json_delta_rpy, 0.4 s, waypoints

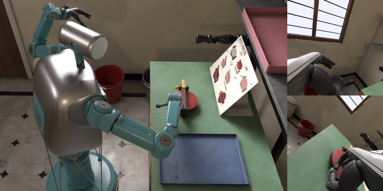R 552 -173 818, 9 0 -100, 59 81 5, 4, tips 21 33 107, 20 59 108, 6 44 63. L 319 444 1113, 67 -45 -59, -54 -84 3, 96, tips 15 12 123, 21 -106 124, 4 -106 125. Base. Camera -178 -1131 2115, 35 62 -71, 88 -48 1

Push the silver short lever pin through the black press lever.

{"right": {"position": {"x": -0.4, "y": 0.2, "z": 1.0}, "rotation": {"roll": 0.6, "pitch": 1.5, "yaw": 2.0}, "grip": 0.00, "thumb": {"thumb_x": -0.3, "thumb_y": 8.4, "thumb_z": -4.4}, "index": {"index_x": 0.9, "index_y": -9.1, "index_z": -4.7}, "middle": {"middle_x": 0.0, "middle_y": -0.4, "middle_z": 0.2}}, "left": {"position": {"x": -0.3, "y": 0.0, "z": -0.2}}}
